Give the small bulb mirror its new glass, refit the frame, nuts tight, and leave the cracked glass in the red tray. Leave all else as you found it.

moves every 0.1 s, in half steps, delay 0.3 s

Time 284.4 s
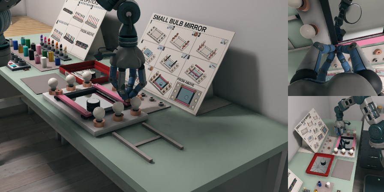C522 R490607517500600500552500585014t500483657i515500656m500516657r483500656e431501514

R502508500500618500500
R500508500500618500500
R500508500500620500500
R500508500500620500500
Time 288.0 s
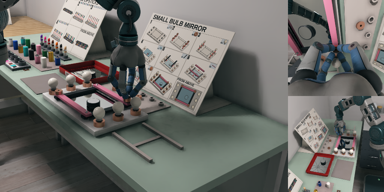C522 R490606516500600500600500496017t500482657i518500657m500518657r482500657e430502514

R500500500498382500500
R500500500500382500500
R500500500500382500500
R500500500500384500500
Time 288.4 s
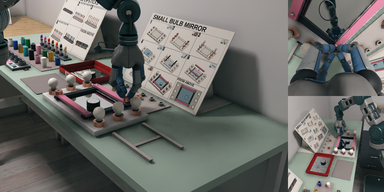C522 R490606516500600500567500574017t500482657i518500657m500518657r482500657e430501514

R500500500500384500500
R500500500500382500500e502500500
R500500500500382500500
R498500502500382500500
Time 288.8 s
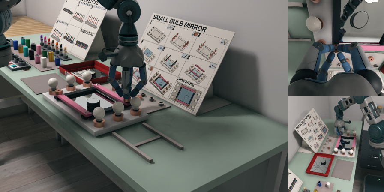C522 R490606517500600500486500599017t500482657i518500657m500518657r482500657e431499512

R500500498500382500500
R502500498500390500500
R500508500500432500500
R500516502500484498500
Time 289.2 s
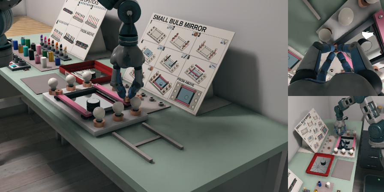C522 R490606516500600500415500553017t500482657i518500657m500518657r482500657e432499512

R500514500500546498500
R500508500500592500500
R500508500500614502500t500499501m500501501r499500501
R500508500500620500500i500500501
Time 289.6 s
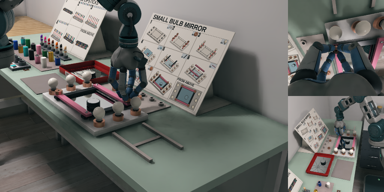C522 R490608516501600500408501538017t500482657i518500657m500518657r482500657e433499512

R500508500500622500500
R500508500500620502500r498500501e495514509
R500508500500620502500
R500508500500620500500
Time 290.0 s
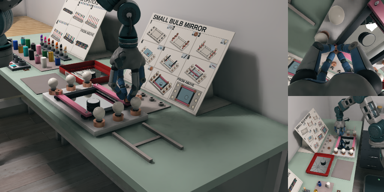C522 R490608517501600500468500595018t500481658i518500657m500518657r482500657e432500512

R500508500500620500500
R500508500500620500500r499500500
R500508500500620502500
R500508500500620502500
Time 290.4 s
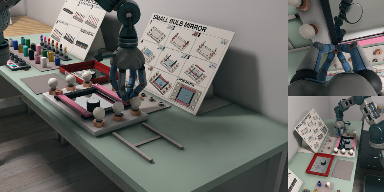C522 R490608516501600500552500586018t500481658i518500658m500518658r481500658e431501514

R500508500500620500500
R500506500500620500500
R500506500500620500500r501500500
R500508500500620500500t500501499e497516507
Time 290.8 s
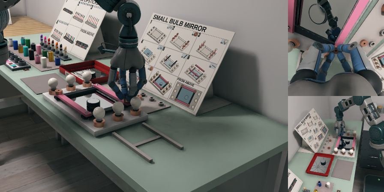C522 R490608517500600500599500515018t500481658i518500658m500518658r481500658e431502514

R500508500500620500500
R500506500500620500500
R500506500500620502500i501500500
R500506500500620500500
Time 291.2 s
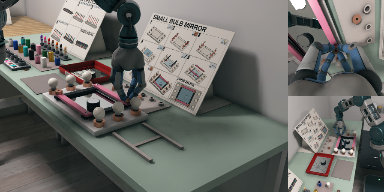C522 R490608517500600500575500434018t500481657i518500658m500519658r481500658e429504515

R500508500500620500500r502500500
R500506500500620500500t500501500r502500499
R500506500500620500500
R500506500500620500500i499500499r502500499
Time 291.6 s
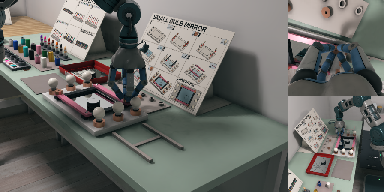C522 R490608517500600500497500400018t500481657i519500658m500519658r481500658e429505515

R500506500500620500500
R500506500500612500500
R500506500500572500500i499500500
R500506500500528500500t500501500r502500499
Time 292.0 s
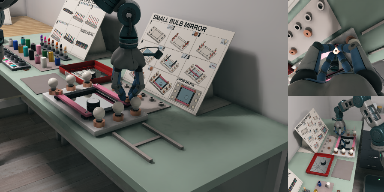C522 R490608517500600500421500438018t500481657i519500657m500519658r481500658e429505516

Rm500499500r503500499
R500506500500502500500
hold
R500504500i498500500
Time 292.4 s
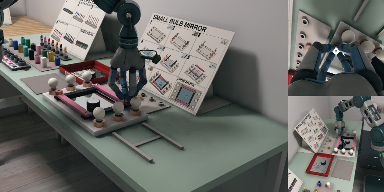C522 R490608517500600500406500466018t500482658i519500657m500519658r481500657e429505516

R500496500e494506503
R500490500500494500500
R498490500500452500500
R500494500500408500500i500500499r500500501
R500500500500388500500i501500500r498500501
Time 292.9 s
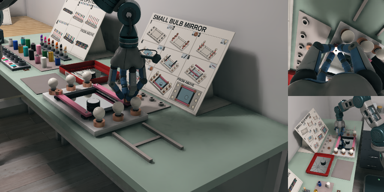C522 R490607517500600500407500464017t500482658i518500658m500519658r483500657e428506516

R500500500500384500500t500499500
R500500500500382500500
R500500500500382500500
R500500500500382500500
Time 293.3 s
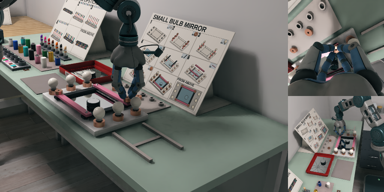C522 R490606517500600500457500410017t500482658i518500657m500518658r482500658e428504516

R500500500500382500500
R502500498500382500500e504500497
R500500500500382502500
R498500500500382502500
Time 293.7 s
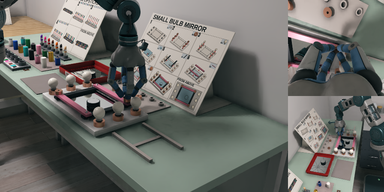C522 R490606517500600500542500409018t500481658i518500657m500518658r481500658e429503515

R500500500500384500500
R502500500500384500500
R500500500500382500500e500500500
R500500500500382500500
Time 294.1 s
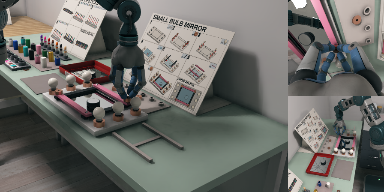C522 R490606517500600500597500474018t500481658i518500657m500518658r481500658e430502515

R498500500500382500500
R500500500500382500500
R502500500500384500500
R500500500500384500500
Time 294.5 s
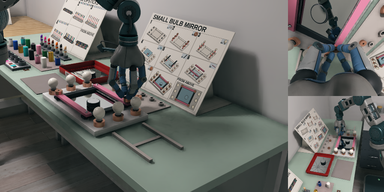C522 R490606517500600500581500558018t500481658i518500657m500518658r481500658e430502514

R500500500500382500500
R500500500500382500500
R500500500500382500500
R500500500500382500500e500500500
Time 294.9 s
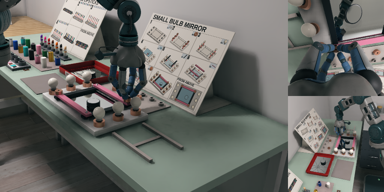C522 R490606517500600500508500600018t500481658i518500657m500518658r481500658e431500513

R500498500500384500500
R498498500500384498500
R500502498500390498500
R502510498500430500500
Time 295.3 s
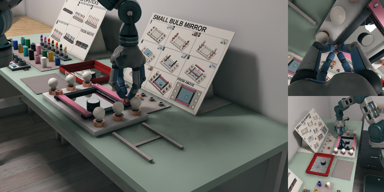C522 R490606517500600500429500570018t500481658i518500657m500518658r481500658e432500512

R500516500500482500500
R500512502500546500500
R500508500500594500500
R500508500500616500500m500501500
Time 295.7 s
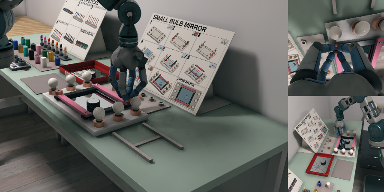C522 R490608516500600500403500526018t500481658i518500657m500518658r482500658e433499511

R500508500500620500500t500501500
R500508500500620500500
R500508500500620502500
R500508502500620502500
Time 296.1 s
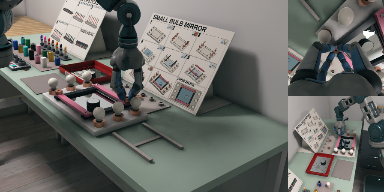C522 R490608516501600500448500585018t500481658i518500657m500518657r482500658e432500512

R500506502500620502500e495512509
R500506500500620500500
R500508500500620500500
R500508500500620500500
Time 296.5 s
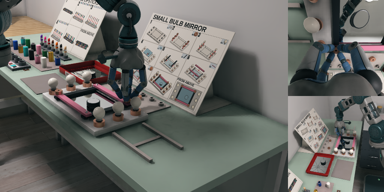C522 R490608516500600500532500595018t500481658i519500657m500518657r482500658e431501513

R500506500500620502500
R500506500500620502500
R500508500500620500500
R500506500500620500500t500501499
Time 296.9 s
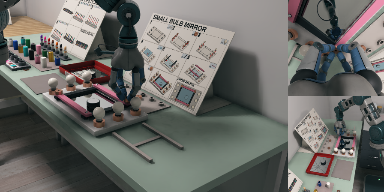C522 R490608516500600500593500536018t500481658i519500657m500519657r482500658e431502514

R500506500500620500500
R500508500500620500500e497512505
R500506500500620500500m500500501e495514505
R500506500500620500500i499500500
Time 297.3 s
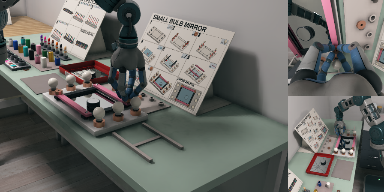C522 R490608517500600500588500452018t500481657i519500657m500519657r481500658e430503515

R500508500500620500500t500501500
R500506500500620500500m500499500
R500506500500620500500r500500499
R500508500500620500500
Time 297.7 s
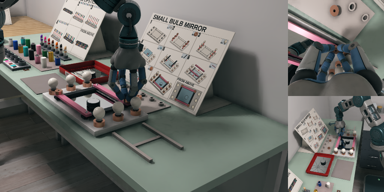C522 R490608517500600500519500402018t500481657i518500657m500519658r481500658e429505515

R500506500500622500500
R500506500500622500500r501500500
R500508500500612500500
R498506500500570500500
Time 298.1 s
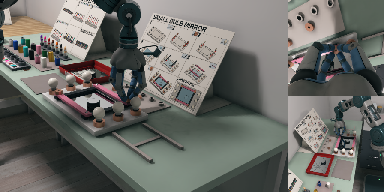C522 R490608516500600500436500423018t500482657i518500658m500519658r481500657e429505516

R500506500500528500500
Rm500499499
hold
Rr502500500
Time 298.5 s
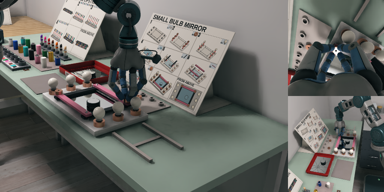C522 R490608516500600500406500466018t500482657i518500658m500519658r481500657e429506516

R498496500
R498488500500492500500t500501500
R500490500500452500500e494498501
R500496500500410500500t500499500r499500500e500500500
R500500500500388500500t500499500
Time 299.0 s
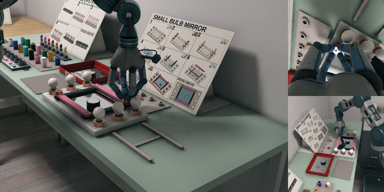C522 R490607517500600500407500464017t500482657i518500658m500518657r482500657e428505516

R502500500500382500500
R500500500500382500500
R500500500500382500500
R500500500500382500500e500500500
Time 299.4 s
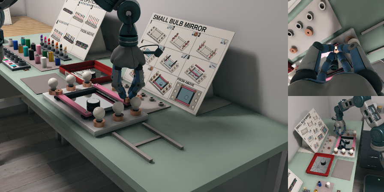C522 R490607517500600500457500410018t500482657i518500658m500518657r482500657e428504515

R500498500500382500500
R500498500500382500500
R500500498500384500500
R502502498500384502500
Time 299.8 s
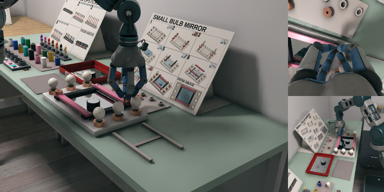C522 R490606517500600500542500409018t500482657i518500658m500518657r482500657e429504515

R500500500500382502500
R500500502500382500500
R500500500500384500500
R498500500500382500500e498502502
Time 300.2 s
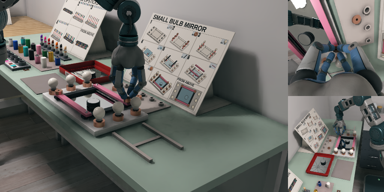C522 R490606517500600500597500474018t500482657i518500658m500518657r482500657e430502514

R500500500500382500500
R498500502500382500500
R500500500500382500500
R502500498500384500500
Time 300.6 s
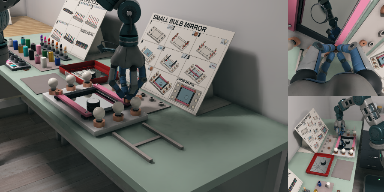C522 R490606517500600500582500558018t500482657i518500658m500518657r481500657e430502514

R500500500500384500500
R500500500500382500500
R500500500500382500500
R500500500500382500500
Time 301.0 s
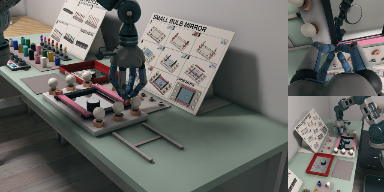C522 R490606517500600500508500600018t500482657i518500658m500518657r481500657e431501513

R500500500500384500500
R500500500500384498500
R500500500500390498500e500498498
R500508500500430500500
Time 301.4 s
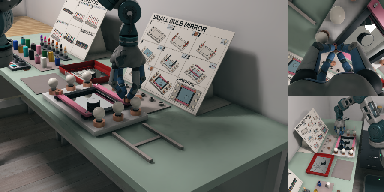C522 R490607517500600500429500570018t500482657i518500658m500518657r481500657e432499512

R500516500500482500500
R500514500500546500500
R500508500500594500500i501500500
R500508500500616500500
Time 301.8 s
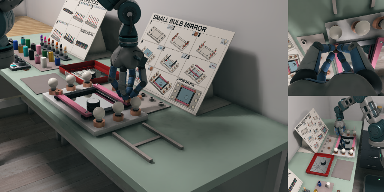C522 R490608517500600500403500526017t500482657i518500657m500518657r481500657e433499511

R500506500500620500500m500500501
R500506500500620500500i501500501
R500506500500620500500m500500501r501500500
R500506500500620500500
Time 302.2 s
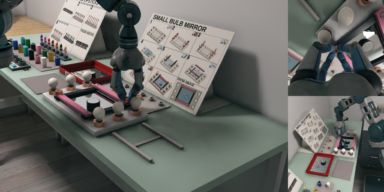C522 R490608516501600500448500585018t500481657i518500657m500518657r481500657e432500512

R500508500500620500500i501500501e495512509
R500508500500620500500m500501500
R500508500500620500500
R500506500500620500500t500501500i501500501
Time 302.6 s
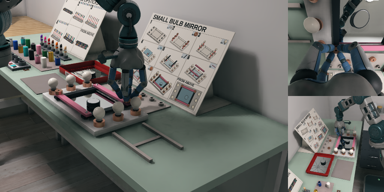C522 R490608516500600500532500595018t500481657i518500657m500518658r481500657e431501514

R500506500502620500500
R500506500502620500500
R500506500500620502500t500501500
R500506500500620502500
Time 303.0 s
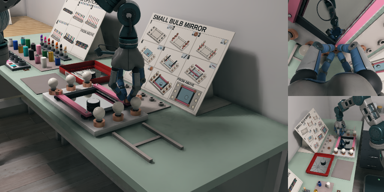C522 R490608516500600500593500536019t500481658i519500658m500519658r481500658e431502514

R500506502500620500500i499500499
R500506500500620500500m500499500e493510505
R500506500500620500500
R500506500500620500500
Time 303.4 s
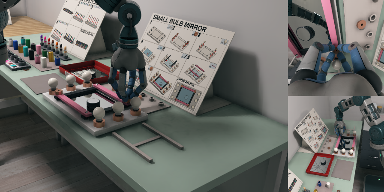C522 R490608516500600500587500451019t500481658i520500658m500519658r481500658e431503515

R500506500500620500500t500501500i498500500
R500506500500620500500
R500506500500620500500
R500506500500620500500i498500499r501500500
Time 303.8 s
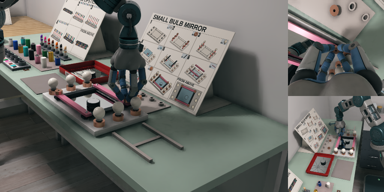C522 R490608516499600500519500402019t500481658i520500658m500519658r481500658e430505515

R500506500498620500500m500498500
R500506500498620500500t500502499e495514507
R500506500500612500500i498500499
R500506500500572500500m500498499r502500499
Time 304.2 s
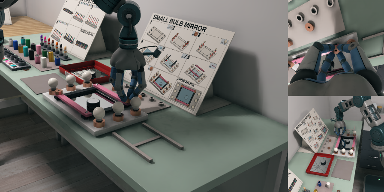C522 R490608517500600500437500423019t500481658i519500658m500519658r481500658e429505515

R500506500500528500500t500501499i497500499
hold
hold
R500500500t500495500i503500499m500504499r495500500
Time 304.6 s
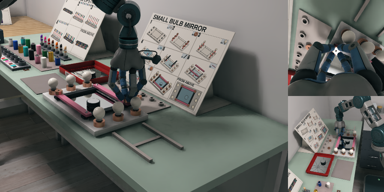C522 R490608517500600500406500466018t500482657i519500658m500519658r481500658e428507516

R500494500500492500500t500491500i507500499m500507499r492500500
R500494500500452500500t500491500i508500499m500508499r491500499
R500494500500408500500t500495500m500505500r495500500
R500496500500386500500t500499500i502500500
R500498500500382500500i500500501
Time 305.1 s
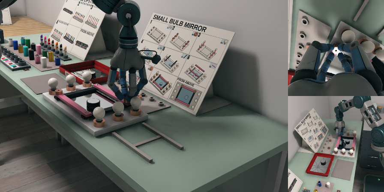C522 R490608517500600500409500459029t500475657i523500657m500523657r476500658e428506516

R500500500500382500500
R500500500500382500500
R500500500500382500500
R500500500500382500500
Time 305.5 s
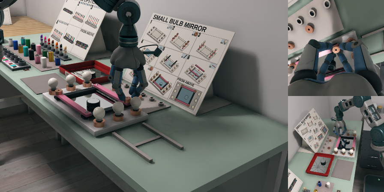C522 R490607517500600500468500405035t500473657i527500657m500527657r473500657e429504515

R500500500500382500500e502502500
R500500498500382500500
R500500500500382500500
R502500500500382500500
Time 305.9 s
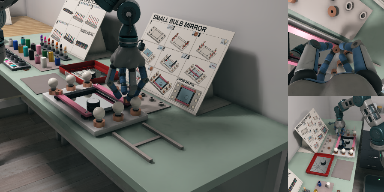C522 R490607517500600500553500415035t500473657i526500658m500527657r473500657e429504515

R500500500500382500500
R500500500500382500500
R500500500498382500500
R500500500498382500500
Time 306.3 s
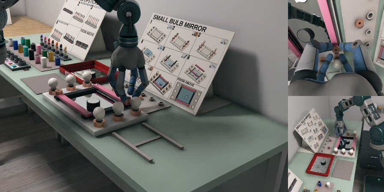C522 R490607516500600500599500487035t500473657i526500658m500527657r473500657e430502514

R500500500500382500500e500500500
R500500500500382500500
R500500500500382500500
R500500500500382500500
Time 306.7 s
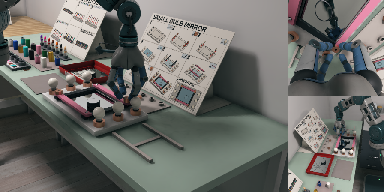C522 R490607517500600500573500568035t500473657i526500658m500527657r473500657e430501514

R500500498500382500500
R498500500500382500500
R500500500500382500500
R500500500500382500500
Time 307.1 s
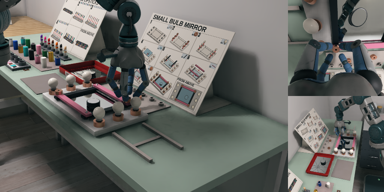C522 R490607516500600500494500600035t500473657i526500658m500527657r473500657e431500513

R500500500500382500500
R500502500500390500500
R500508500500432498500e502504502
R500514500500476498500
